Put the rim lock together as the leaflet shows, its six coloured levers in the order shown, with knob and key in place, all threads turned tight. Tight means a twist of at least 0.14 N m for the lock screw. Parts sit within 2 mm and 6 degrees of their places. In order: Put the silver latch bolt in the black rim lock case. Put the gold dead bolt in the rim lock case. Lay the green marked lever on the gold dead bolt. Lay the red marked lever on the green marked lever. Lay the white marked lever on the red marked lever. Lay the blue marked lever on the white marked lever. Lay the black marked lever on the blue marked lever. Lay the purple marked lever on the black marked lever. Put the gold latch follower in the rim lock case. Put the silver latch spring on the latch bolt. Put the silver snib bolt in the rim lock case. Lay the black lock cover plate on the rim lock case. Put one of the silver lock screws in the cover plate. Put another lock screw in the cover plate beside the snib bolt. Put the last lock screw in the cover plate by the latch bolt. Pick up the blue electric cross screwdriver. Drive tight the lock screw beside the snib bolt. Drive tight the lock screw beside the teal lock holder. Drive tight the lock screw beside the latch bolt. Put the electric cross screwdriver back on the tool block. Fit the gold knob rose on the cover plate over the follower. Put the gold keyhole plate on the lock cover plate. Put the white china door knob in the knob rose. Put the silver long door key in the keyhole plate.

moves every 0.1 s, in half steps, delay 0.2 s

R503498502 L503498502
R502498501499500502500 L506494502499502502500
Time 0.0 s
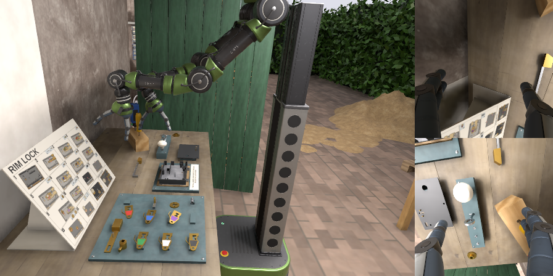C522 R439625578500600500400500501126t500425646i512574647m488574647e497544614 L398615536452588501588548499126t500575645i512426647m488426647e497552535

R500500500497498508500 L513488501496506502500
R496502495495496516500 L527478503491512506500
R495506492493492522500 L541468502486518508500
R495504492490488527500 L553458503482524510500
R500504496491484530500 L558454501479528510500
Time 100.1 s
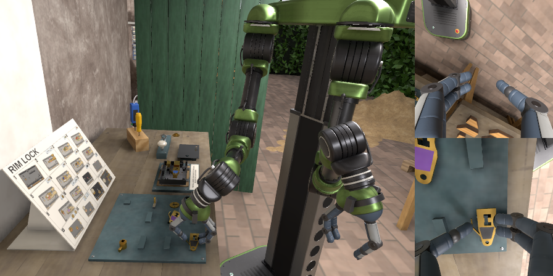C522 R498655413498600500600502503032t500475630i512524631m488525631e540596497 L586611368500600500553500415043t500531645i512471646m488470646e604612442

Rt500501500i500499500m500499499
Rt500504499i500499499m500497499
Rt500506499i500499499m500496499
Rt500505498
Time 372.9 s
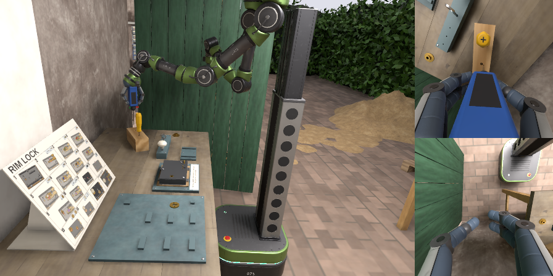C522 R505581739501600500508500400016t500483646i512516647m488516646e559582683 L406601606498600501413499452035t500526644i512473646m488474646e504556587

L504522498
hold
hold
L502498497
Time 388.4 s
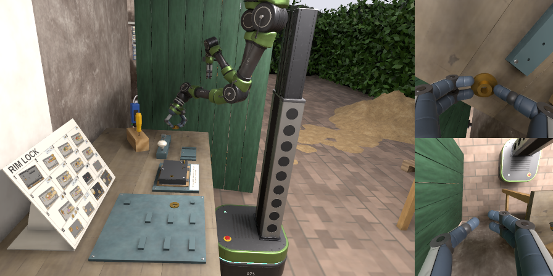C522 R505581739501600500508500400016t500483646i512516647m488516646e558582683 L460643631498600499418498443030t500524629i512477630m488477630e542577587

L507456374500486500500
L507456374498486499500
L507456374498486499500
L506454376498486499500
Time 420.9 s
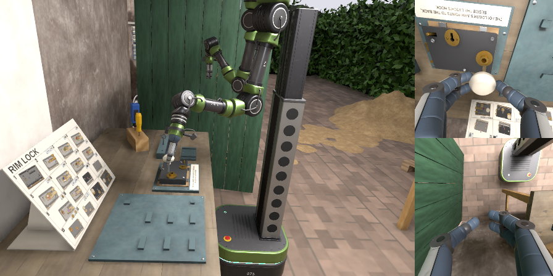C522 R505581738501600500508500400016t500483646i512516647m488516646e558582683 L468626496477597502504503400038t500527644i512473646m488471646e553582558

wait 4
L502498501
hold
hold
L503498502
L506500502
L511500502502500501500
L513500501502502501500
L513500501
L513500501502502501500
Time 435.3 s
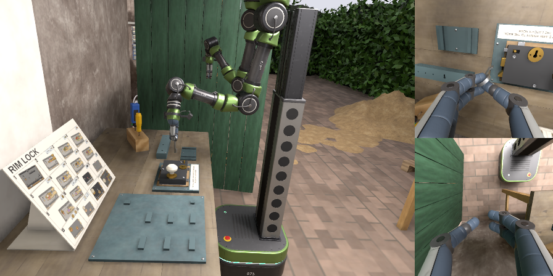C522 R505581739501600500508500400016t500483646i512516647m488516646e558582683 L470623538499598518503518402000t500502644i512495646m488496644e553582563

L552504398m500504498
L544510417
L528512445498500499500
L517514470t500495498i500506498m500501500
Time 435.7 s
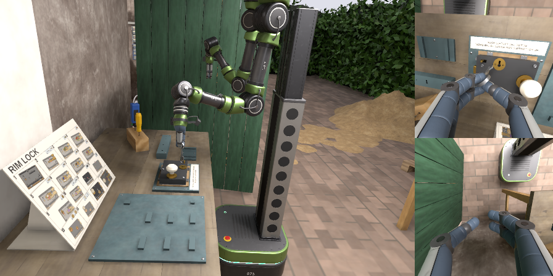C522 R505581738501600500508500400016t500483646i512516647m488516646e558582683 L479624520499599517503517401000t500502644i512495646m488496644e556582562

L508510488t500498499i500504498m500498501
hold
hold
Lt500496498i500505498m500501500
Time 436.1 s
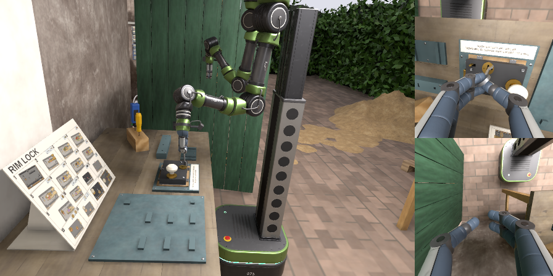C522 R505581738501600500508500400016t500483646i512516647m488516646e558582683 L481626516500599517503517401000t500502644i512495646m488495645e557582561

Lt500495497i500506497m500502499
hold
hold
hold
hold
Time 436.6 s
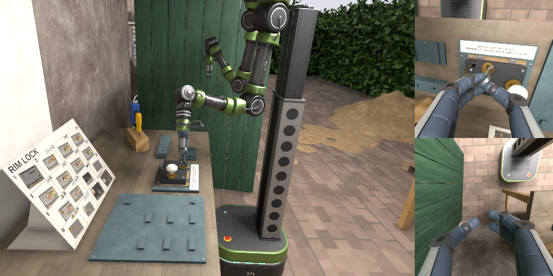C522 R505581739501600500508500400016t500483646i512516647m488516646e558582683 L481626516500599516503516401000t500502644i512495646m488496644e557582561

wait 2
L503498499500496500500
L501498498499492502500
L501498498499482502500
L501500498499476502500
L503500499499468502500
L503500499499466502500
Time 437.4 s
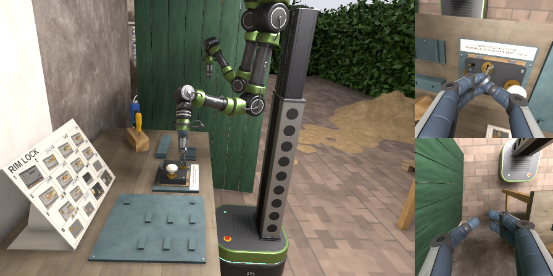C522 R505581739501600500508500400016t500483646i512516647m488516646e558582683 L480626516498599516509516402000t500502644i512495646m488496644e556582561

L501500498501464503500
L501500498501462503500
L501500498501462503500
L503500499502462501500
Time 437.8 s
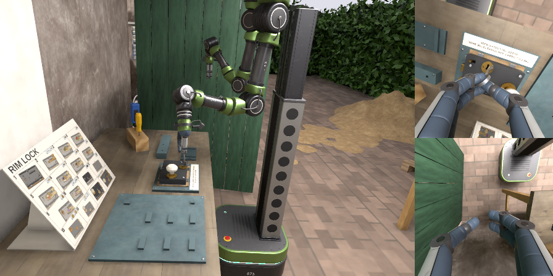C522 R505581739501600500508500400016t500483646i512516647m488516646e558582683 L480626515494599515529516406000t500502644i512495646m488496644e555582561

L504500498503464502500
L504500498503464502500
L502500497503464502500
L501500498503464502500
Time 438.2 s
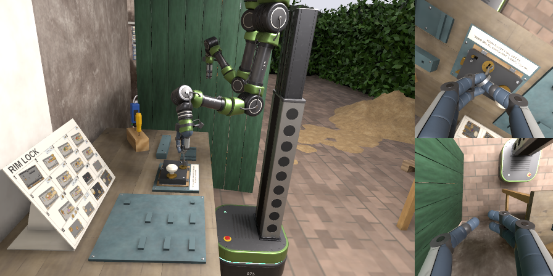C522 R505581739501600500508500400016t500483646i512516647m488516646e558582683 L480626515489598514549518415000t500502644i512495646m488496644e554582560

L501500498503464502500
L503500499505466503500
L503500499503474502500
L503500499503482502500
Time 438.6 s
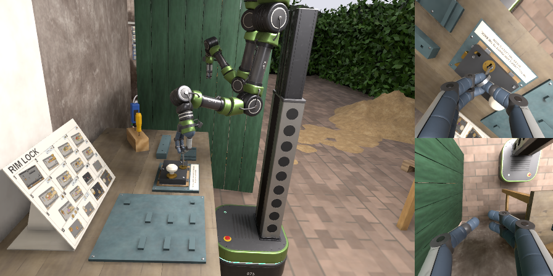C522 R505581738501600500508500400016t500483646i512516647m488516646e558582683 L480626515485598513566520427000t500502644i512495646m488496644e553582559

L502498501502490501500
hold
hold
hold
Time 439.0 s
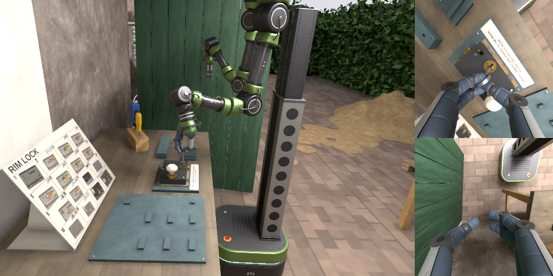C522 R505581738501600500508500400016t500483646i512516647m488516646e558582683 L480627515482598513573522435000t500502644i512495646m488496644e553582559

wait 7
L502500501
hold
hold
L502500501499500502500
L502502501
L502504501
L502506501
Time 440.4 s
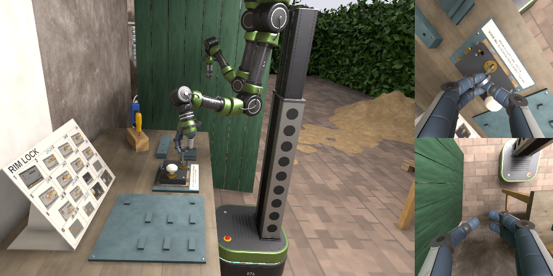C522 R505581738501600500508500400016t500483646i512516647m488516646e558582683 L480627515482598513573522435000t500502644i512495646m488496644e553582559

L502508501
L502510501
L502508501
L503506499
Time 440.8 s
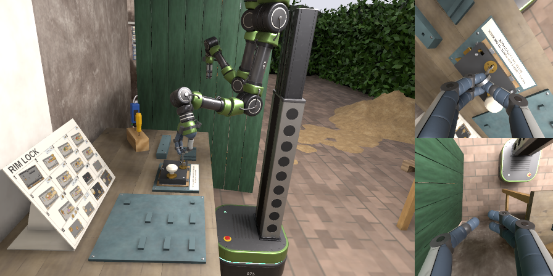C522 R505581739501600500508500400016t500483646i512516647m488516646e558582683 L480628515482597512573522435000t500502644i512495646m488496644e553582559

hold
hold
hold
L502500501
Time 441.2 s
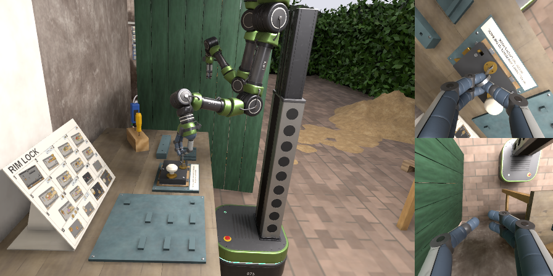C522 R505581738501600500508500400016t500483646i512516647m488516646e558582683 L480629515482597512573522435000t500502644i512495646m488496644e553582559

L502502501
L503506499
L503508499
L503512499
L501516498
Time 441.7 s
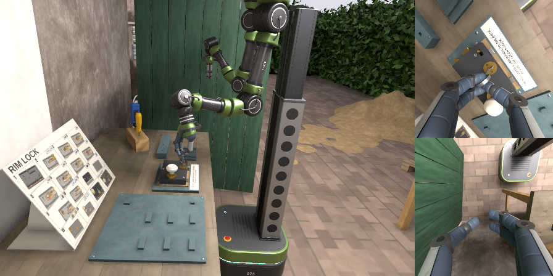C522 R505581739501600500508500400016t500483646i512516647m488516646e558582683 L480630515482598513573522435000t500502644i512495646m488496644e553582559

L501518498
L503518499
L503516499
L503512499
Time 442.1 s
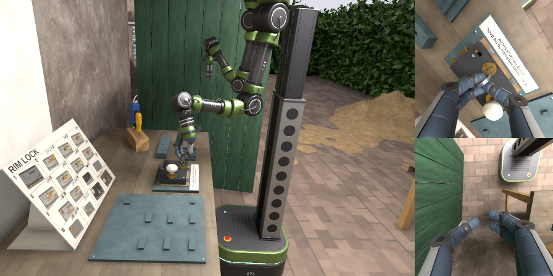C522 R505581738501600500508500400016t500483646i512516647m488516646e558582683 L480633515482598513573522435000t500502644i512495646m488496644e554582559

L502508501
L502504501
L502502501
Lt500497499i500505498m500499500
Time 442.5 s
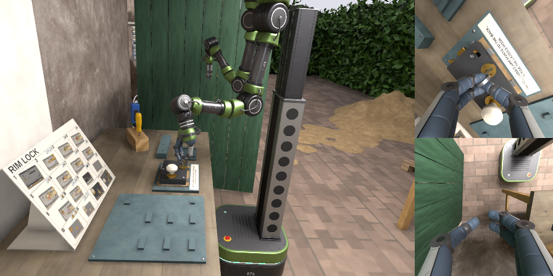C522 R505581738501600500508500400016t500483646i512516647m488516646e558582683 L480635515482597512573522435000t500502643i512495646m488496644e554582560

Lt500498500i500504499m500499501
hold
Lt500498499
Lt500496498i500505498m500501500
Lt500495497i500506497m500502499
hold
Lt500497498i500505497m500501499
L500500500t500502500i500500499m500498501
Lt500511501i500493500m500492501
L497498501t500513502i500490501m500490502
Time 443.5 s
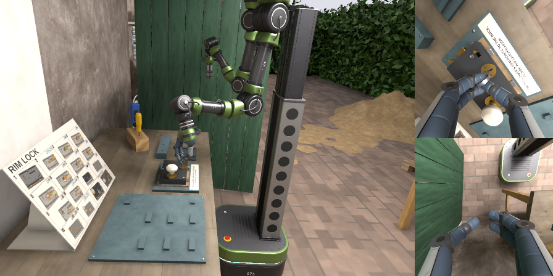C522 R505581738501600500508500400016t500483646i512516647m488516646e558582683 L480635515482598512573522435000t500503644i512495646m488495645e554582560

Lt500512502m500491502
L500498500t500509501i500491501m500492501
Li500495500
hold
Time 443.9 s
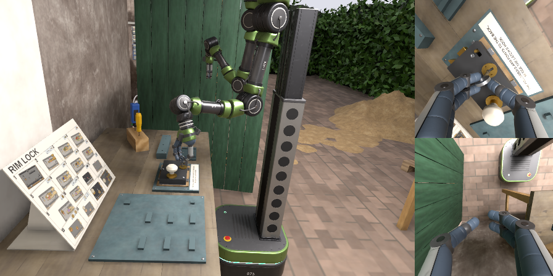C522 R505581739501600500508500400016t500483646i512516647m488516646e558582683 L479635515482598512573522435014t500516646i512485647m488485647e553582559

hold
hold
Lt500503500i500497500m500497500
hold
Lm500497500
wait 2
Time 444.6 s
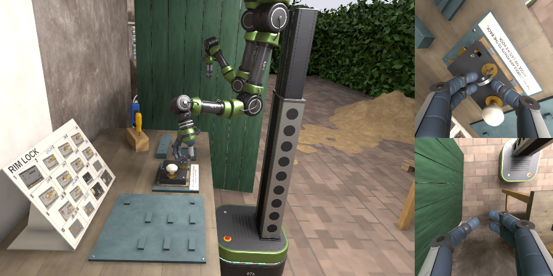C522 R505581739501600500508500400016t500483646i512516647m488516646e558582683 L479635515482597512573522435025t500522646i512479647m488479647e553582559

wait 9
L506500499
L507500497
L508498495
hold
hold
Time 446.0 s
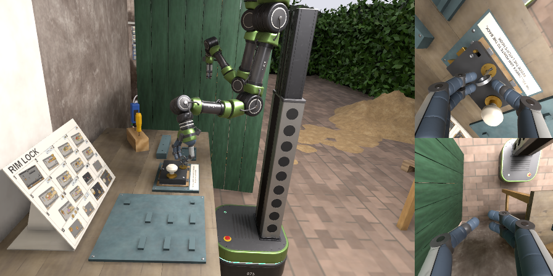C522 R505581739501600500508500400016t500483646i512516647m488516646e558582683 L480635515482597512573522435026t500522646i512479647m488479647e554582559

L502500497
hold
L502500497
L502498497
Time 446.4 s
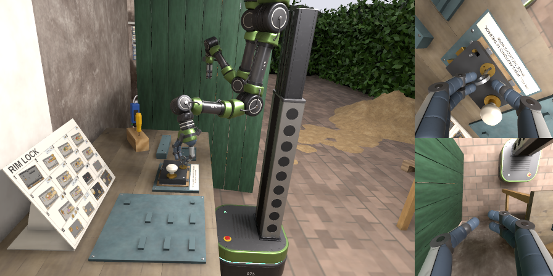C522 R505581739501600500508500400016t500483646i512516647m488516646e558582683 L480635514482597512573522435026t500522646i512479647m488479647e554582559

hold
hold
hold
L501500498
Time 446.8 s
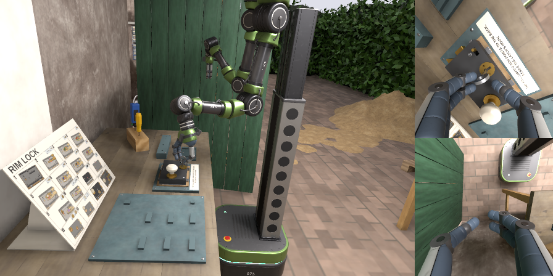C522 R505581738501600500508500400016t500483646i512516647m488516646e558582683 L480635514482597512573522435026t500522646i512479647m488479647e554582559

hold
hold
hold
hold
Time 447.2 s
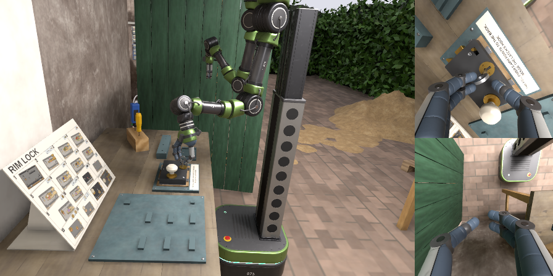C522 R505581739501600500508500400016t500483646i512516647m488516646e558582683 L480636513482597512573522435026t500522646i512479647m488479647e553582559

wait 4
L503498499
hold
hold
hold
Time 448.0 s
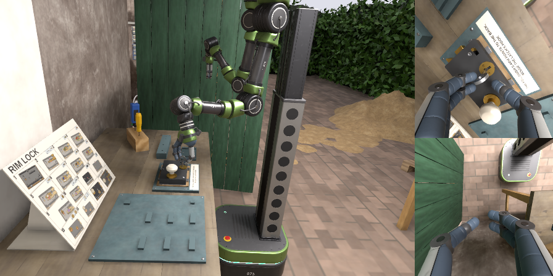C522 R505581738501600500508500400016t500483646i512516647m488516646e558582683 L480635513482597512573522435026t500522646i512479647m488479647e553582559

hold
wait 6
L502498497
hold
hold
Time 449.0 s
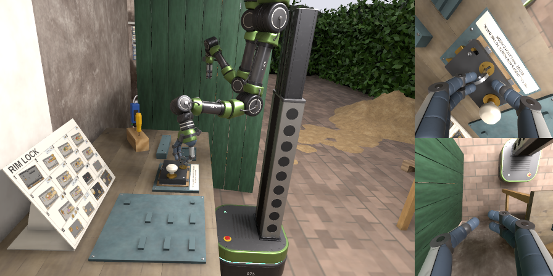C522 R505581739501600500508500400016t500483646i512516647m488516646e558582683 L480635513482597512573522435026t500522646i512479647m488479647e553582559

hold
hold
hold
hold
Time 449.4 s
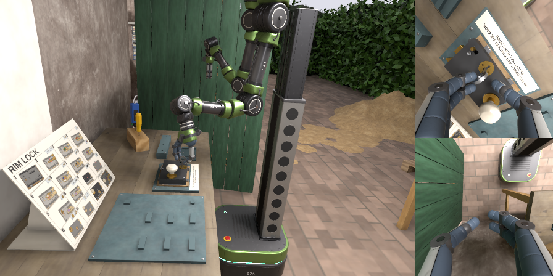C522 R505581738501600500508500400016t500483646i512516647m488516646e558582683 L480635513482597512573522435026t500522646i512479647m488479647e553582559

hold
hold
hold
hold
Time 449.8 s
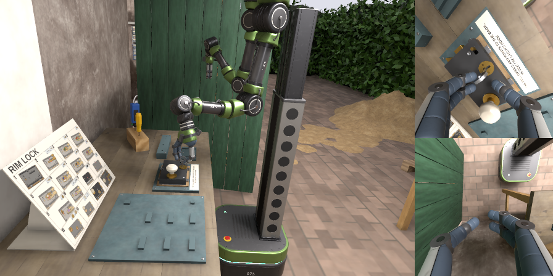C522 R505581738501600500508500400016t500483646i512516647m488516646e558582683 L480635513482597512573522435026t500522646i512479647m488479647e553582559

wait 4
L502500501
hold
L502500504
hold
L501498506
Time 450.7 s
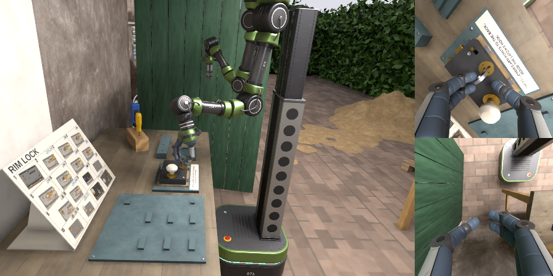C522 R505581738501600500508500400016t500483646i512516647m488516646e558582683 L480635513482597512573522435026t500522646i512479647m488479647e553582559

hold
hold
hold
hold
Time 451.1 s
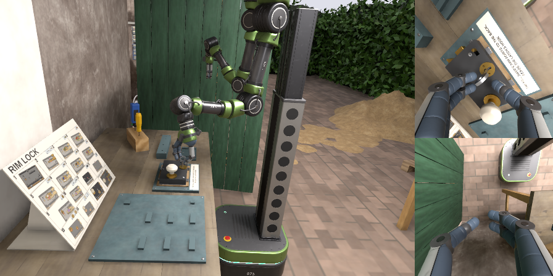C522 R505581739501600500508500400016t500483646i512516647m488516646e558582683 L480635514482597512573522435026t500522646i512479647m488479647e554582559

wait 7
L502500504t500504500i500496500m500496500
L505500508
L506500513
L509498515
L514498519
L520498517
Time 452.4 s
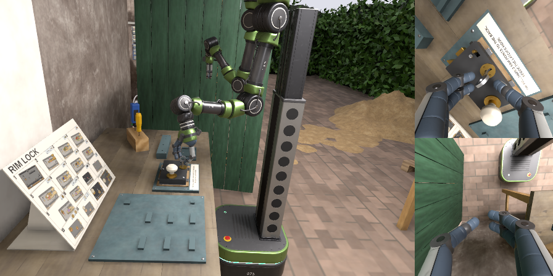C522 R505581738501600500508500400016t500483646i512516647m488516646e558582683 L481636515482598512573522435033t500526646i512476647m488475647e555582560

L527500513
L533500507
L537498505
L537498502
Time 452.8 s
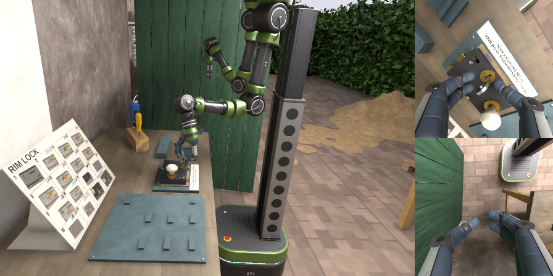C522 R505581739501600500508500400016t500483646i512516647m488516646e558582683 L484635518482597512573522435033t500526646i512475647m488475647e559583562

L531498501
L523500501
hold
L507500500
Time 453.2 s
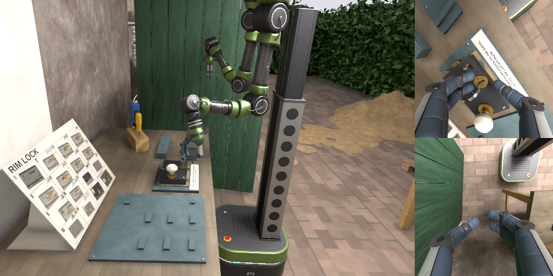C522 R505581739501600500508500400016t500483646i512516647m488516646e558582683 L489635518482597513573522435033t500526646i512475647m488475647e563583564

hold
hold
hold
hold
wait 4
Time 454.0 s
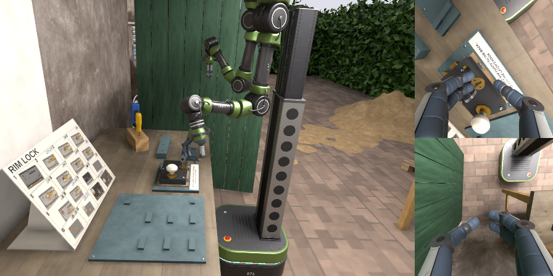C522 R505581739501600500508500400016t500483646i512516647m488516646e558582683 L490635518482597512573522435033t500526646i512475647m488475647e563583564

hold
L501498498
L502498497
hold
L502500497
L500500496
hold
L502498497
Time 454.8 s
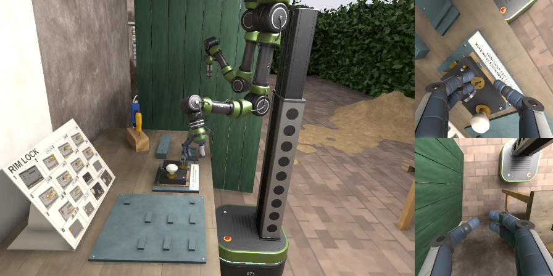C522 R505581739501600500508500400016t500483646i512516647m488516646e558582683 L490635518482597512573522435033t500526646i512475647m488475647e563583564

hold
hold
L503500499
hold
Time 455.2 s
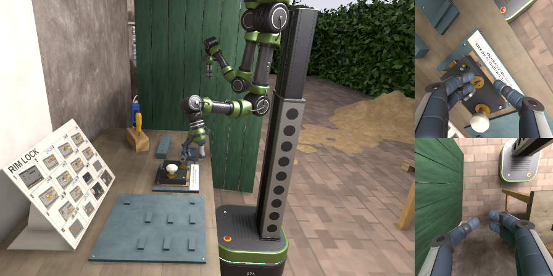C522 R505581739501600500508500400016t500483646i512516647m488516646e558582683 L490635517482597512573522435033t500526646i512475647m488475647e563583564

hold
hold
hold
hold
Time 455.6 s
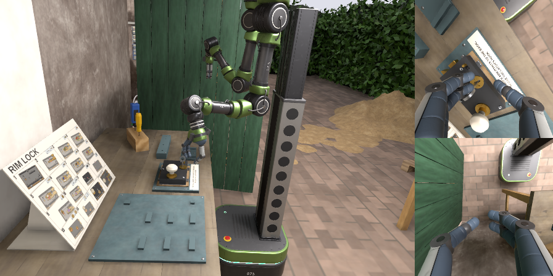C522 R505581739501600500508500400016t500483646i512516647m488516646e558582683 L491635517482597512573522435033t500526646i512475647m488475647e563583564

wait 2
L502498501
L501498503
L501496506
L501492506
L503482507
L503470507
